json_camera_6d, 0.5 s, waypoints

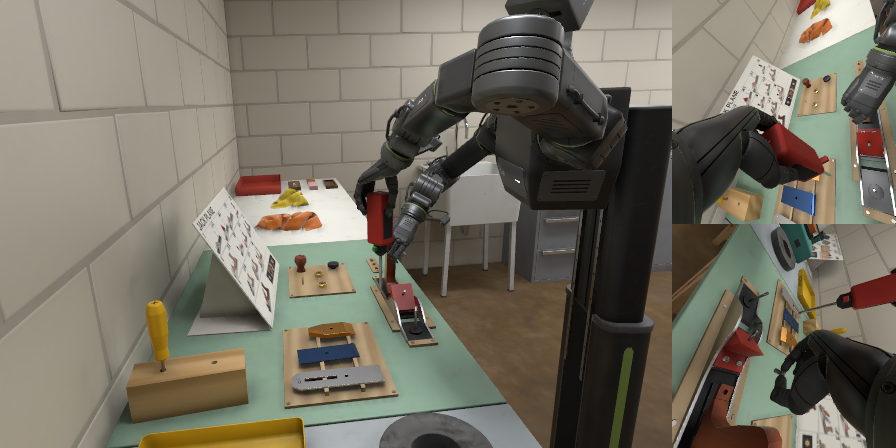R 143 93 1117, -37 84 39, -35 26 -90, 2, tips 15 28 90, 15 48 91, 5 36 58, -8 34 51, -18 34 46. L 92 -29 921, 6 96 27, 73 14 -66, 35, tips 6 -15 104, 19 -61 105, 5 -63 105, -11 -62 103, -24 -58 92. Base. Camera 1357, -3 -96 -27
{"right": {"position": [0.143, 0.093, 1.117], "rotation": [0.858, 0.472, -0.204, -0.355, 0.256, -0.899], "gripper": 0.002, "thumb": [0.015, 0.028, 0.090], "index": [0.015, 0.048, 0.091], "middle": [0.005, 0.036, 0.058], "ring": [-0.008, 0.034, 0.051], "little": [-0.018, 0.034, 0.046]}, "left": {"position": [0.092, -0.029, 0.921], "rotation": [0.676, -0.236, 0.698, 0.735, 0.145, -0.663], "gripper": 0.035, "thumb": [0.006, -0.015, 0.104], "index": [0.019, -0.061, 0.105], "middle": [0.005, -0.063, 0.105], "ring": [-0.011, -0.062, 0.103], "little": [-0.024, -0.058, 0.092]}, "base": [0.000, 0.000, 0.000]}

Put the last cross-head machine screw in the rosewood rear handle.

{"right": {"position": [0.162, 0.119, 1.143], "rotation": [0.641, 0.767, -0.022, -0.341, 0.260, -0.903], "gripper": 0.000, "thumb": [0.015, 0.030, 0.089], "index": [0.016, 0.046, 0.091], "middle": [0.005, 0.036, 0.059], "ring": [-0.008, 0.035, 0.052], "little": [-0.018, 0.034, 0.046]}, "left": {"position": [0.091, -0.032, 0.921], "rotation": [0.677, -0.235, 0.698, 0.734, 0.145, -0.663], "gripper": 0.020, "thumb": [0.014, -0.058, 0.085], "index": [0.017, -0.037, 0.096], "middle": [0.004, -0.048, 0.100], "ring": [-0.010, -0.057, 0.102], "little": [-0.023, -0.058, 0.091]}, "base": [0.000, 0.000, 0.000]}
